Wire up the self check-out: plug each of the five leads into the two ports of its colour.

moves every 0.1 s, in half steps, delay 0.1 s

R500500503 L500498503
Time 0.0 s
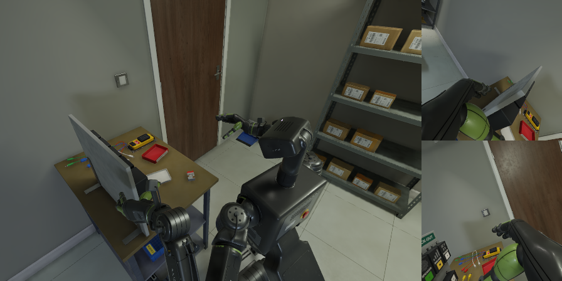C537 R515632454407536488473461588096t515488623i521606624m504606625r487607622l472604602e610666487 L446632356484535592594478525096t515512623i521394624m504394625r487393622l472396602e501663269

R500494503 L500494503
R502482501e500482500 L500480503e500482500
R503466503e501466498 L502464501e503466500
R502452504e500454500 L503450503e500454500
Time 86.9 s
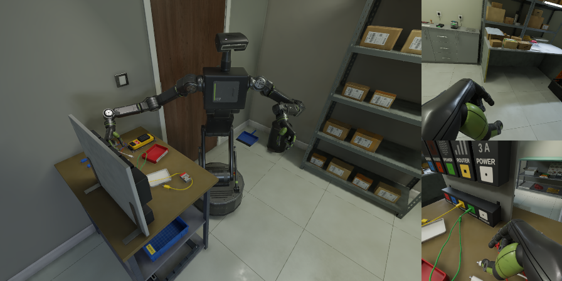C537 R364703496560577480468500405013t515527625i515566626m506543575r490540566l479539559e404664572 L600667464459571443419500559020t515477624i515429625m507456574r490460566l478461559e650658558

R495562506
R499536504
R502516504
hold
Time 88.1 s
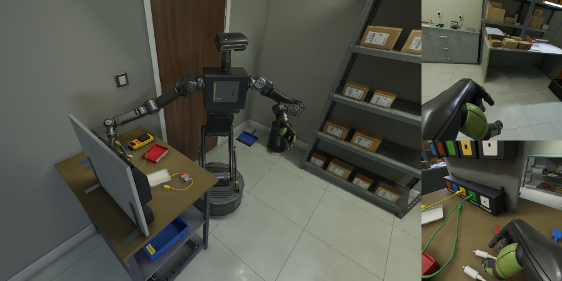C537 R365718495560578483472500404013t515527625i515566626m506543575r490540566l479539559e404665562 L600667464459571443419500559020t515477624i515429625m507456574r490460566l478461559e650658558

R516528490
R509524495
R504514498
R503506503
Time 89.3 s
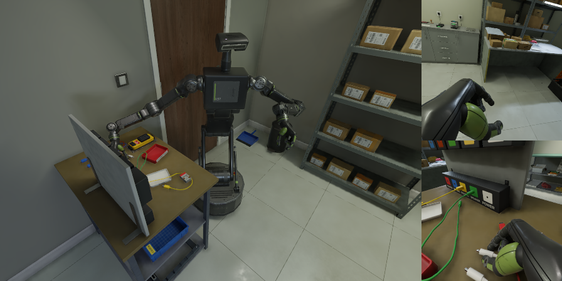C537 R368723492559578482471500404002t517534625i516559625m506543575r490540566l479539559e407669560 L601667464459571443419500559020t515477624i515429625m507456574r490460566l478461559e650658558

Rt498504499i500497499m500500499r500500499
Rt499509497i501493497m500500497r500500497l500500498
Rt499514495i502489495
Rm500500497r500500497l501500497
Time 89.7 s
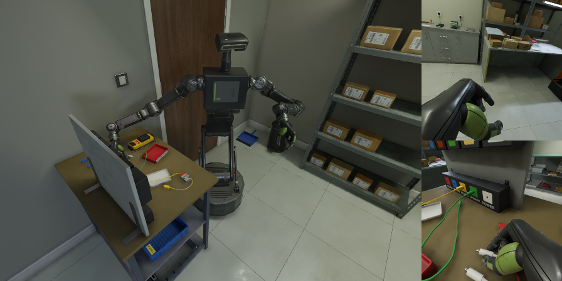C537 R368723492559578482471500404001t517535625i516557625m506543573r490540565l479539558e407669560 L601667464459571443419500559020t515477624i515429625m507456574r490460566l478461559e650658558

Rt499514495i502488495m500500497r500500497
Rm500500497r500500497l501501498
Rm500500497r500500497l500500498
hold
R502506501m500500497r500501497l500500498
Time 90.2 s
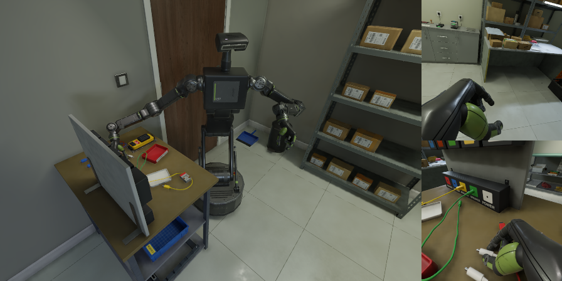C537 R368723492559578482471500404000t518536624i517557625m506544569r490540561l479539555e407669561 L601667464459571443419500559020t515477624i515429625m507456574r490460566l478461559e650658558

hold
Rm500500497r500501497l500501498
hold
Rm500500497r500501498
Rm500501498l500501499
hold
Rr500502499l500501499
R502504501
R502494501
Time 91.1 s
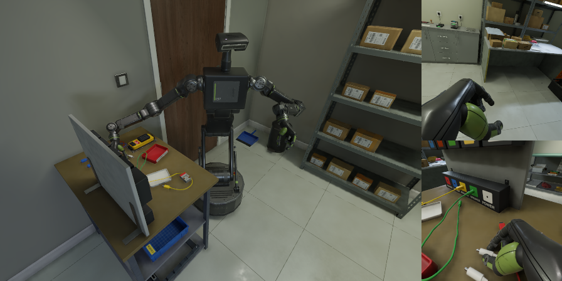C537 R368723492559578482471500404000t518535624i517557625m506545563r490542556l478541551e407669560 L601667464459571443419500559020t515477624i515429625m507456574r490460566l478461559e650658558

R500484500
R497470500t500511497i501490497
R497460500t501507498i501494498
R498450499499502502500t501506499i500495499m500500501r499500501l501500501
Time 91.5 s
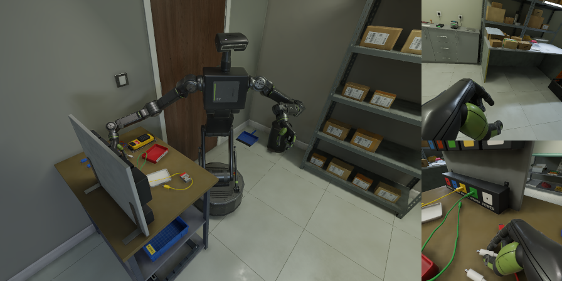C537 R368721492559578482471500404000t516536624i516557625m506545563r490543556l478542551e406668562 L600667463459571443419500559020t515477624i515429625m507456574r490460566l478461559e650658558

R496444499500506500500m500500502r499499502
R487452494498518499500l501499502
R476466488498530499500r500499502
R470482486500536500500e505504525
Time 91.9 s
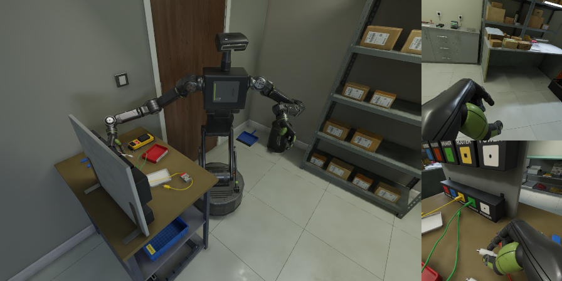C537 R366711491558578478465500406001t516536625i516558626m506545565r490542557l478541552e406667567 L600667463459571443419500559020t515477624i515429625m507456574r490460566l478461559e650658558

R467490486500538500500
R469498485500538500500
R469498485499538502500
R469498485499538502500
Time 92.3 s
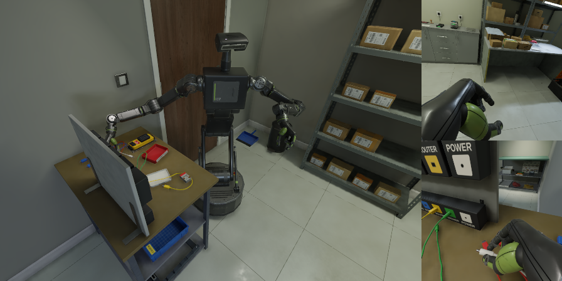C537 R359709487550578463441500419001t516536625i516558626m506545565r490542558l479541553e407669571 L600667464459571443419500559020t515477624i515429625m507456574r490460566l478461559e650658558

R469498485500540500500
R471498484500538500500
R471496484499538502500
R471496484500538500500
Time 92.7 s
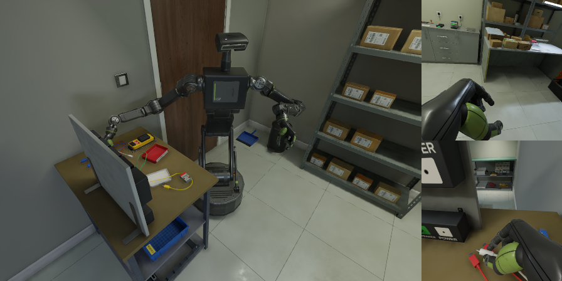C537 R351709483538578451421500439001t516536625i516558626m506545565r490542558l479541553e408670573 L600667464459571443419500559020t515477624i515429625m507456574r490460566l478461559e650658558

R470498483500538500500
R470496483500538500500
R471496482500538500500
R471496482499540502500
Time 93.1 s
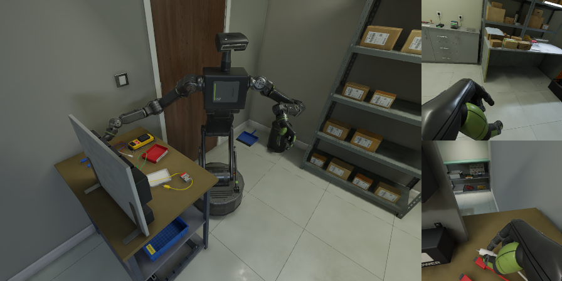C537 R344709479523578442407500463001t516536625i516558626m506545565r490542559l479541553e408671571 L600667464459571443419500559020t515477624i515429625m507456574r490460566l478461559e650658558

R471498482499540502500
R471500482500538500500t502507498i501493498m500500501
R471506484500536500500t502506498
R475524487500532500500
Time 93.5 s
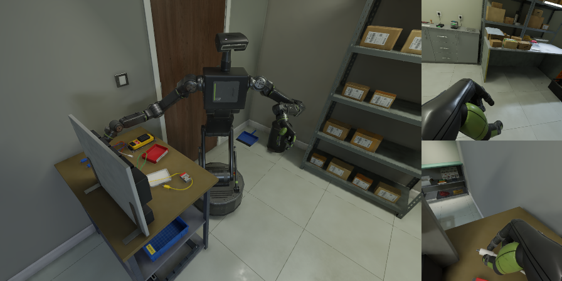C537 R337709475505578438400500491001t517536625i516558626m506545565r490542559l479541553e410674564 L600667463459571443419500559020t515477624i515429625m507456574r490460566l478461559e650658558

R480544489500526500500
R491554495500516500500t500507498
R500552500t500506498i501494498
R503540503
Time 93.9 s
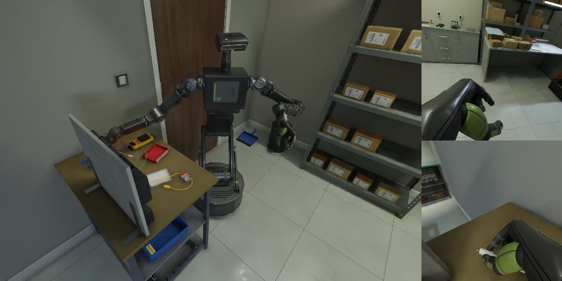C537 R332717472494578438400500510001t518535625i516558626m506545566r490542559l479541553e414676554 L600667463459571443419500559020t515477624i515429625m507456574r490460566l478461559e650658558

R500524503
R500508503
hold
Rt500508498i501494498
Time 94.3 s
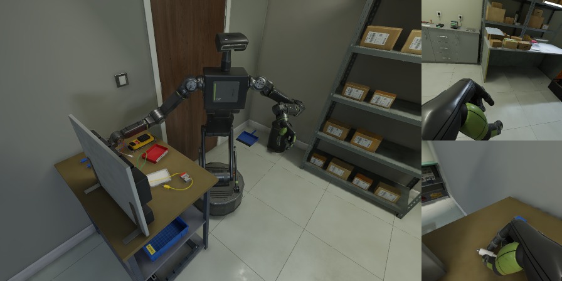C537 R332723472493578437401500510001t518535625i516557625m506545566r490542559l479541553e415677552 L600667463459571443419500559020t515477624i515429625m507456574r490460566l478461559e650658558

Rt500510497i501492497m500500499r500501499l500501499
R502500501t500508498i501494498
Rt500502499i500498499r500500499l501500500
Rt500499500i500501500m500500501r500499501l500499501
Rt500496500i500503500
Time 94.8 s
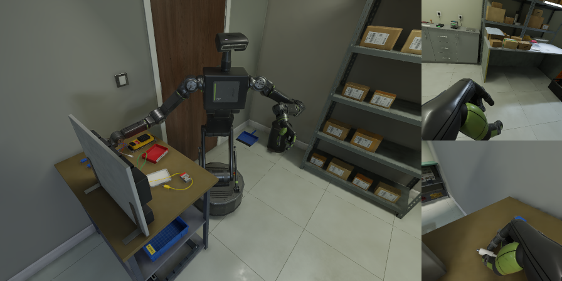C537 R332723472493578438401500510002t518534625i516557625m506545565r490542558l479541553e415677552 L601667463459571443419500559020t515477624i515429625m507456574r490460566l478461559e650658558

Rt500495500i499506500
Rt499490499i499511500m500499503r500499503l501499502
Rt497490500i498513501m500498504r500499505l501498503
Rt496492500i498512501m500500503l501498503
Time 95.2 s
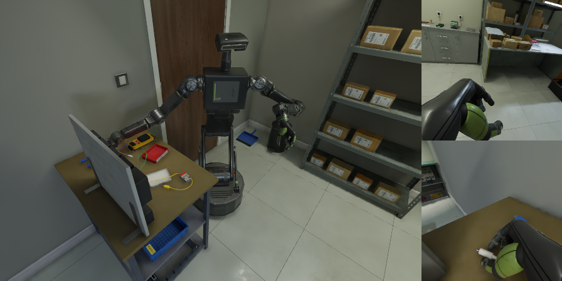C537 R332723472493578438401500510011t518527624i516563624m506544568r490541560l478540554e415677552 L601667463459571443419500559020t515477624i515429625m507456574r490460566l478461559e650658558

Rt496495500i498509501m500500502r500500504l501499502
Ri499506500m500500502r500500502l500500502
Rt498501500i500503500m500500504r500500502l500501503
Rt500508499i501494499m500500503l500501501
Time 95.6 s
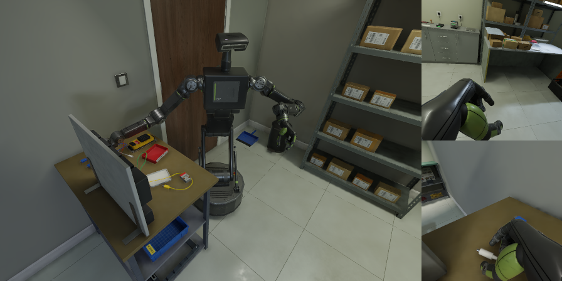C537 R332723472493578437401500510020t516522624i515572625m506543571r490540565l479538558e415677552 L601667463459571443419500559020t515477624i515429625m507456574r490460566l478461559e650658558

R500500503t500513498i502487498m500500498r500500497l501501498
R501492508t500515497i502485497r500500497
R503478518i501491498m500500497r500500497
R507458529500498500500t499492502i499507502m500500502r500500502l500500502
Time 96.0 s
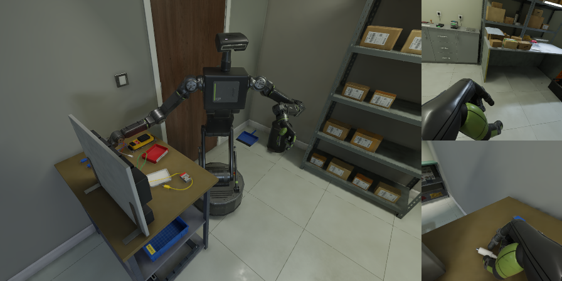C537 R332723473494578438401500510001t516535622i517559623m506543570r490540563l479539556e415677553 L600667463459571443419500559020t515477624i515429625m507456574r490460566l478461559e650658558

R514444537500496500500i498510503m500500502r500500502e492498561
R525440533500488500500m500500502r500500502
R537442525500482500500m500500502r500500502l500500502
R550446518498474499500m500500502
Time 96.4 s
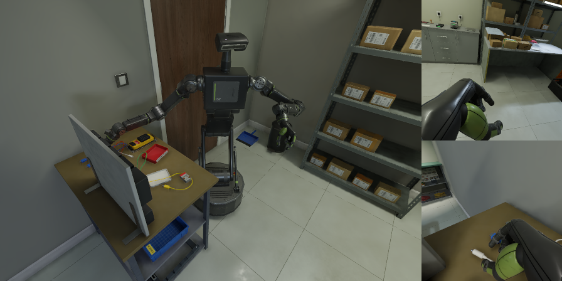C537 R335713479496578438400500506014t515527624i515568625m507543572r490540565l479539558e414677564 L600667463459571443419500559020t515477624i515429625m507456574r490460566l478461559e650658558

R560458512498468499500
R552498509500472500500
R536538506500480500500
R520550504
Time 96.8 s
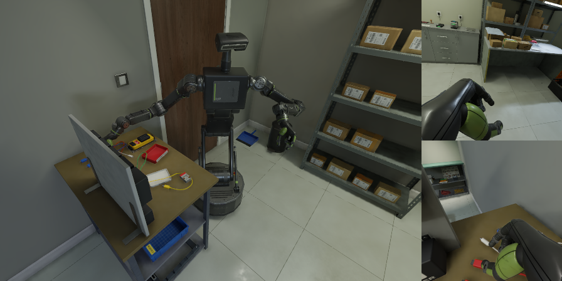C537 R347708483509578438401500485016t515525624i515568626m507543574r490540566l479539560e413676576 L601667464459571443419500559020t515477624i515429625m507456574r490460566l478461559e650658558

R507536501498496499500
R502518501
R502504501500500500500
hold
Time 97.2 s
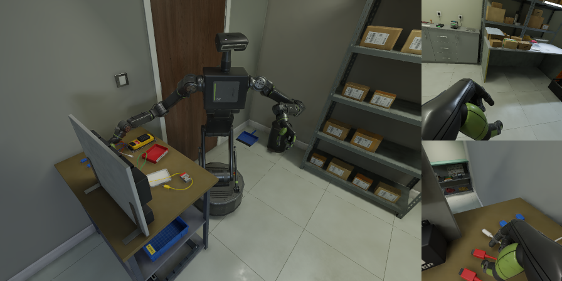C537 R349715483512578438402501482016t515525624i515568626m507543574r490540566l479539560e415678577 L600667463459571443419500559020t515477624i515429625m507456574r490460566l478461559e650658558

hold
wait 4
R501496498
hold
hold
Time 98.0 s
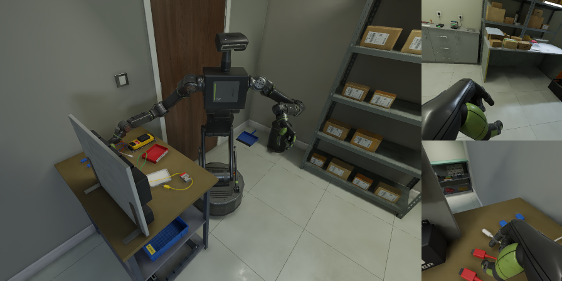C537 R349715482512578438402501482016t515525624i515568626m507543574r490540566l479539560e415678577 L600667464459571443419500559020t515477624i515429625m507456574r490460566l478461559e650658558

R502498501
R501500498
R501506493
R498512483499500502500
R496520473499500504500
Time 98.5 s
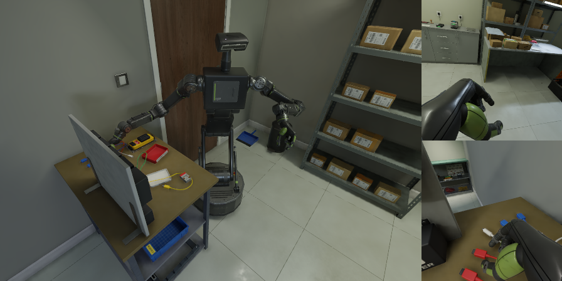C537 R349716481512578438402501482016t515525624i515568626m507543574r490540566l479539560e415678576 L600667464459571443419500559020t515477624i515429625m507456574r490460566l478461559e650658558

R496528473
R498530480
R499526489
R501520496
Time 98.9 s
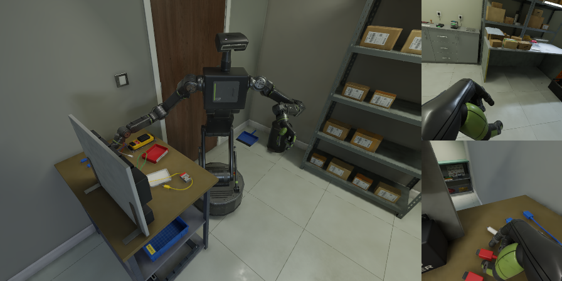C537 R348721476510578438402499482016t515525624i515568626m507543574r490540566l479539560e416679570 L600667463459571443419500559020t515477624i515429625m507456574r490460566l478461559e650658558

R503510500
hold
Rt498500500
Rt498505500i500494500
hold
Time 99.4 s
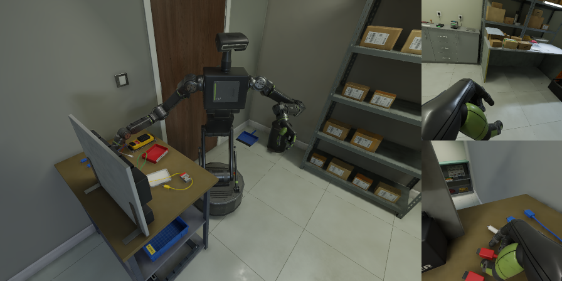C537 R348723476510577438402499482015t517526624i515569626m507543574r490540566l479539560e416680568 L601667464459571443419500559020t515477624i515429625m507456574r490460566l478461559e650658558

R502510501i500493500
Rt498505500i500493500
Rt498505500i501492500
Rt498505499i501491499
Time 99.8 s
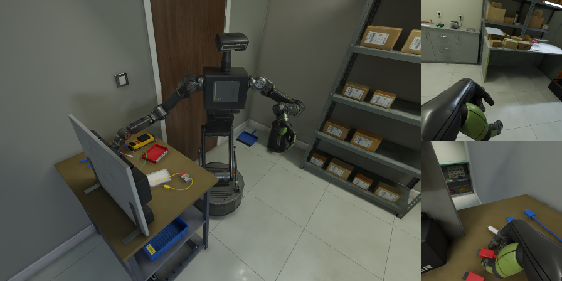C537 R347723476510577437402498482009t517529625i515564626m507543574r490540566l479539560e416680568 L601667464459571443419500559020t515477624i515429625m507456574r490460566l478461559e650658558

Rt498506499i501491499
Rt499510497i502488496r500500499l500500499
Rt500520493i503479491m500500497r500500497l500500497
Rt501528489i505473487l501500497
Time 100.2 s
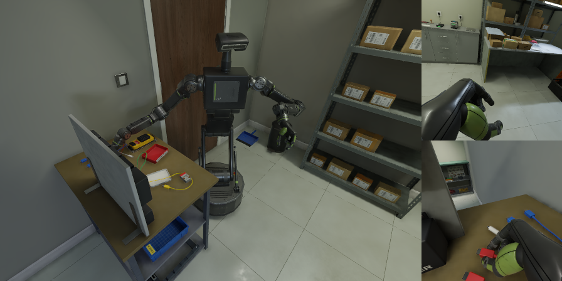C537 R347723476510577437402498482005t517531625i516559627m507543574r490540566l479539560e416680568 L601667464459571443419500559020t515477624i515429625m507456574r490460566l478461559e650658558

Rm500500497r500500497
Rm500500497r500500497l501501497
Rm500500497
Rm500500497r500500497l500500498
Rm500500497r500500497l500500498
hold
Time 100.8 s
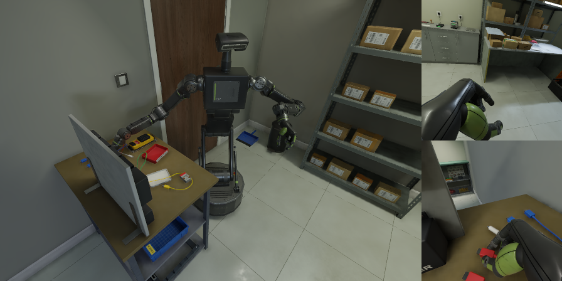C537 R347723476510577437402498482003t517533625i516558626m507544568r490540561l479540555e416680568 L601667464459571443419500559020t515477624i515429625m507456574r490460566l478461559e650658558

Rm500500497r500501497l500501498
hold
hold
Rm500501498r499501499l500501499
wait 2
R502504501r500502499
R502496501
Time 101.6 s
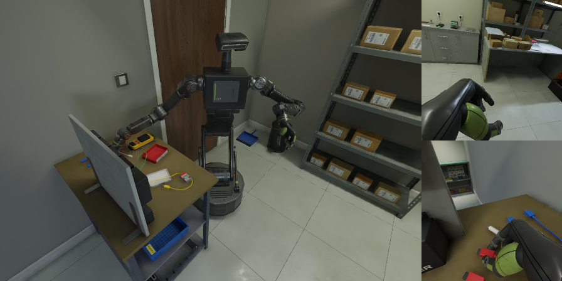C537 R347723476510577437402498482004t517533625i516558626m507545563r490542557l478542551e416680568 L601667464459571443419500559020t515477624i515429625m507456574r490460566l478461559e650658558

R502486501500500500500
R500472503t501523491i505477490
R500458503t500516495i503484494m500500499l500500499e489488514
R502450507t500513496i502487496
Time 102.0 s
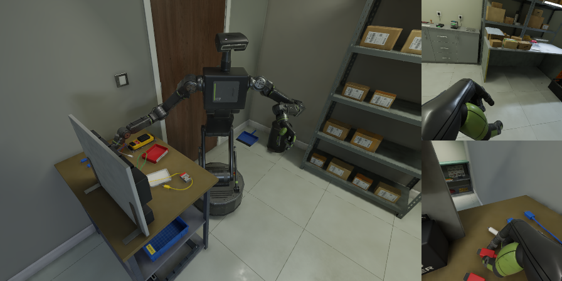C537 R347722475510577438402498482004t516533625i516558626m507545563r490543556l478542551e416680569 L600667463459571443419500559020t515477624i515429625m507456574r490460566l478461559e650658558

R505448517500502500500
R504448529498506499500
R507448539496508499500
R509448546496508499500
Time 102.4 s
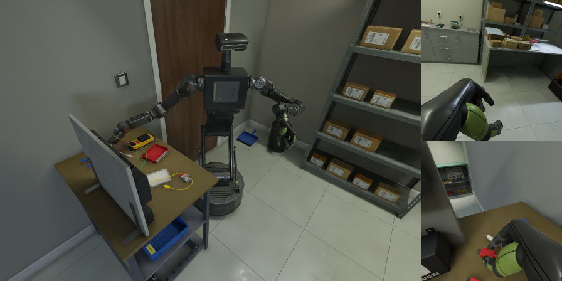C537 R348711479509577437401499484004t516533624i515559626m507545562r490544556l478542550e415678574 L600667463459571443419500559020t515477624i515429625m507456574r490460566l478461559e650658558

R508444550497508500500t501514495i503484494
R508436553497508500500t501517495i503481493
R509428556496508499500t502519494i504479492
R508422560496510499500t502522492i504478491
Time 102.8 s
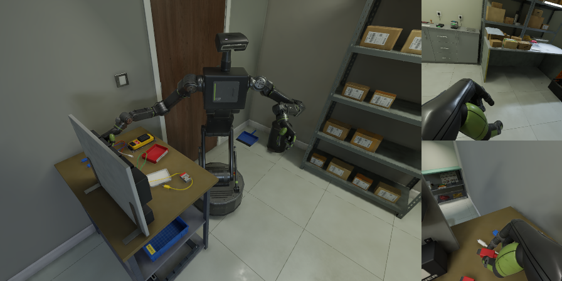C537 R349700488505576435401498490004t516533624i516559626m507545562r490544556l478542550e417678583 L600667464459571443419500559020t515477624i515429625m507456574r490460566l478461559e650658558

R507418565494514498500t502525490i504475489e509490543
R505420566493514499500t503527489i503473487
R502418564493514499500
R499420558491514498500t504526490
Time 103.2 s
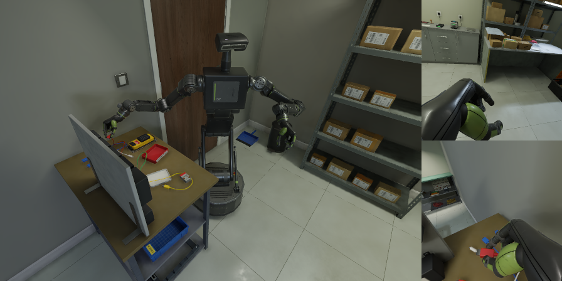C537 R350682503499573431400499500003t515534624i518559626m507545562r490544556l478542550e419676592 L600667464459571443419500559020t515477624i515429625m507456574r490460566l478461559e650658558

R494420549490514500500
R491418539492514501500
R488412531492514501500e479478501
R485408524490514500500t503524491i504476490e471472494
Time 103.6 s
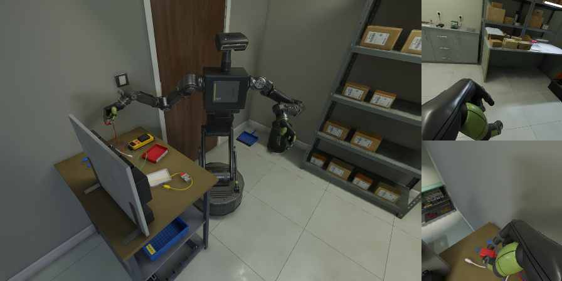C537 R348665514492568427401500511004t516533625i516558626m507545562r490544556l478542550e419675595 L600667464459571443419500559020t515477624i515429625m507456574r490460566l478461559e650658558

R482404516489512501500t503517494i503483493e464468484
R479398506490512502500t502513496i501487496e458462476
R475396495490512502500i500487495e451454468
R472396487490510502500e451448462
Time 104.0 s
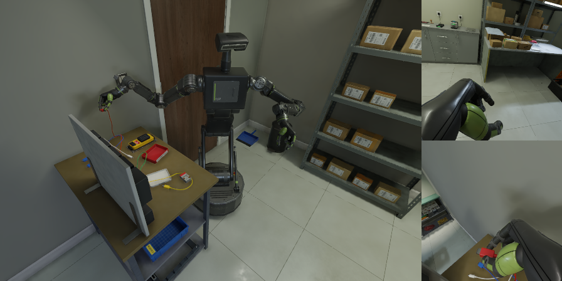C537 R344647518485563424402500519004t517533625i517559626m507545562r490544556l478542550e412668592 L600667464459571443419500559020t515477624i515429625m507456574r490460566l478461559e650658558

R470396480489510504500t502514496i503484495e452442458
R471394476489510504500t502517495i503482494e454438455
R473394476489510504500t502519493i504480492e458436453
R475394477489508504500t502522492i504477491e464434453
